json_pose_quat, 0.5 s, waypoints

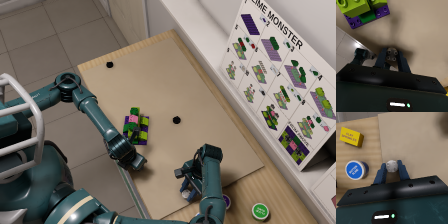R 377 -308 32, -40 11 -91, 27 96 0, 30. L 350 -95 31, 22 2 -97, 8 -100 0, 30. Base. Camera 2 -597 1242, 41 38 -83, 65 -76 -4
{"right": {"position": [0.377, -0.308, 0.032], "rotation": [0.213, -0.131, -0.968, -0.030], "gripper": 0.030}, "left": {"position": [0.350, -0.095, 0.031], "rotation": [0.005, -0.993, -0.041, -0.113], "gripper": 0.030}, "base": [0.000, 0.000, 0.000]}

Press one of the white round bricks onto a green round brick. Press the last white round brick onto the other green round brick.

{"right": {"position": [0.377, -0.307, 0.032], "gripper": 0.018}, "left": {"position": [0.350, -0.095, 0.042], "gripper": 0.018}}
